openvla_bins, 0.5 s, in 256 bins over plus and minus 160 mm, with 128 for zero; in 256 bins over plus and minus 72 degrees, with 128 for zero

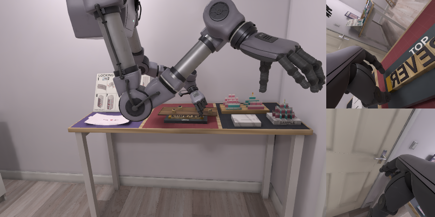R 283 -53 484, 38 89 25, 60 -3 -80, 96, tips 15 -12 123, 26 105 124, 5 106 125, -16 106 122, -40 102 103. L 231 30 1270, 46 87 15, 5 -20 98, 27, tips 13 -17 124, 23 -73 126, 5 -45 64, -12 -42 57, -28 -40 52. Base. Camera 462, -6 -95 -29

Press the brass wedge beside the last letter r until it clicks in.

128 128 128 128 128 128 255 128 128 128 128 128 128 128 128 128 128 128 128 128 128 128 104 60 112 128 128 128 106 129 131 128 128 122 128 128 128 133 128 129 131 128 129 132 128 128 128
